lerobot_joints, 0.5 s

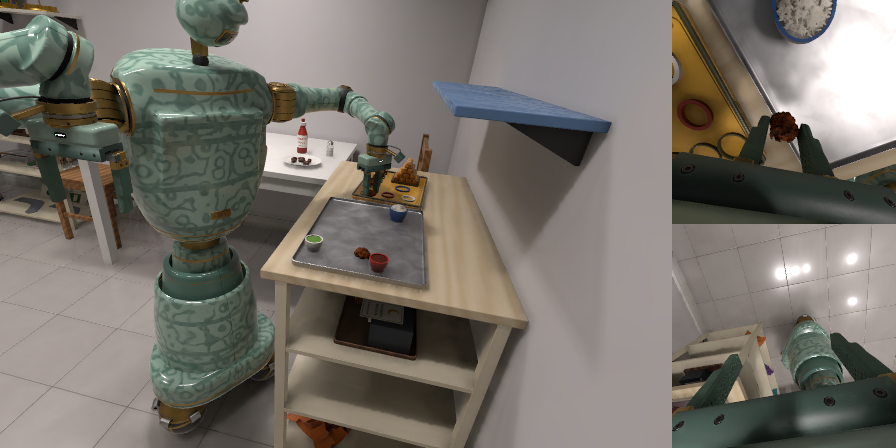R joints 133 78 -98 131 -116 128 -116, 362 -326 220, 0 0 -100, -82 -58 0, 110. L joints 97 99 -94 127 -125 99 -9, 339 444 65, -1 0 -100, -11 -99 0, 36. Torso joints 237. Base. Camera 991 -428 460, -60 66 -44, 71 70 8
{"right_j1.pos": 132.9, "right_j2.pos": 77.5, "right_j3.pos": -98.1, "right_j4.pos": 131.4, "right_j5.pos": -115.9, "right_j6.pos": 127.7, "right_j7.pos": -115.5, "right_grip.pos": 100, "left_j1.pos": 96.7, "left_j2.pos": 99.2, "left_j3.pos": -93.6, "left_j4.pos": 127.3, "left_j5.pos": -124.9, "left_j6.pos": 98.9, "left_j7.pos": -8.5, "left_grip.pos": 32, "t1.pos": 237.2, "forward.pos": 0.0, "left.pos": 0.0, "turn_left.pos": 0.0}

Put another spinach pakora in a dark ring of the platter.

{"right_j1.pos": 133.0, "right_j2.pos": 77.5, "right_j3.pos": -98.1, "right_j4.pos": 131.4, "right_j5.pos": -115.9, "right_j6.pos": 127.7, "right_j7.pos": -115.5, "right_grip.pos": 100, "left_j1.pos": 92.5, "left_j2.pos": 110.1, "left_j3.pos": -91.3, "left_j4.pos": 124.9, "left_j5.pos": -121.8, "left_j6.pos": 95.4, "left_j7.pos": -42.2, "left_grip.pos": 31, "t1.pos": 237.2, "forward.pos": 0.0, "left.pos": 0.1, "turn_left.pos": 0.0}
